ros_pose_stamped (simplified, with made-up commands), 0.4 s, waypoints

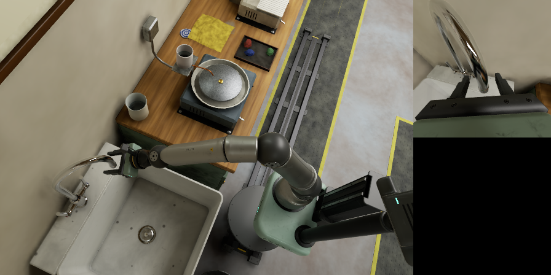R 742 241 1094, 80 29 -53, 34 -94 0, 60. Base. Camera 378 433 2116, 8 -39 -92, -92 -39 9
pose: {position: {x: 0.7416, y: 0.2413, z: 1.0943}, orientation: {x: -0.862, y: -0.149, z: -0.477, w: 0.085}}
gripper: {position: 0.0598}
base: {forward: 0.0000, left: 0.0000, turn_left: 0.000}

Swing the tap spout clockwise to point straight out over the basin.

pose: {position: {x: 0.7448, y: 0.2423, z: 1.0941}, orientation: {x: -0.861, y: -0.150, z: -0.478, w: 0.086}}
base: {forward: 0.0001, left: -0.0002, turn_left: 0.000}
